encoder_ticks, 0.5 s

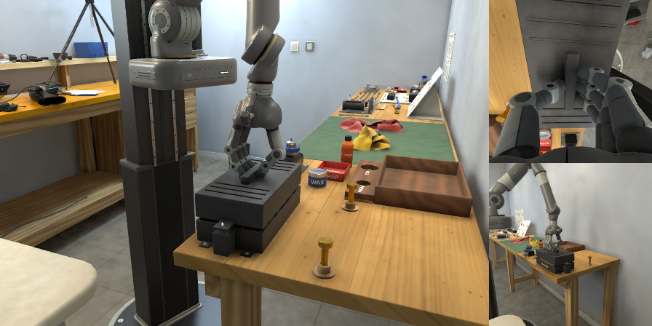R joints -17 37 -24 130 28 25 115, 440 -50 141, -5 -5 -100, -91 -40 6, 16, tips 0 -21 174, 30 19 179, 0 18 178, -30 18 178. Torso joints 982. Base. Camera 1079 -689 440, -69 66 -30, 69 72 0
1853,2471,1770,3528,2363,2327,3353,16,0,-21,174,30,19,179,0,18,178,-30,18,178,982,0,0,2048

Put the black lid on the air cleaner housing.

1868,2486,1787,3526,2380,2309,3346,13,0,-22,174,30,20,179,0,20,178,-30,19,178,982,0,0,2048
